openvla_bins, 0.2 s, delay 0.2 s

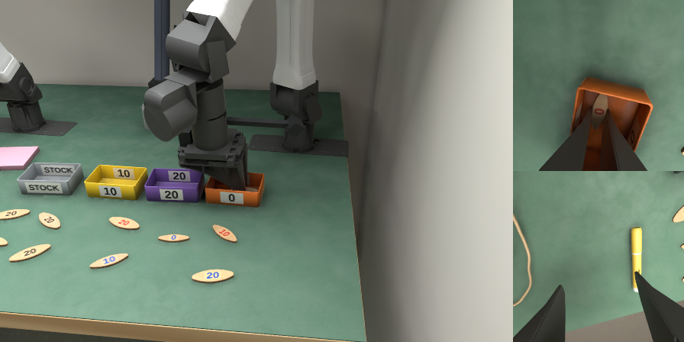R -562 -28 684, 7 86 51, 98 4 -21, 75. L -23 25 780, 5 78 62, -17 62 -77, 14. Camera 440, -1 -86 -52

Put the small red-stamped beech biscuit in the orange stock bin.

128 128 128 128 128 128 255 129 127 128 129 128 127 98
